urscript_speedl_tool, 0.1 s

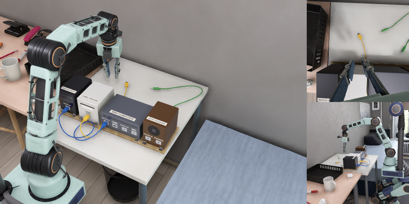R -151 907 1213, 2 99 14, 99 0 -15, 28. Base. Camera 1815, 2 66 75, 100 -4 0

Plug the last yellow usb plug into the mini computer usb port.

speedl(in_tool([0.135, 0.064, 0.170, 0.03, 0.02, -0.19]), a=5)
rq_move(204)
set_base([0.000, 0.000, 0.00])
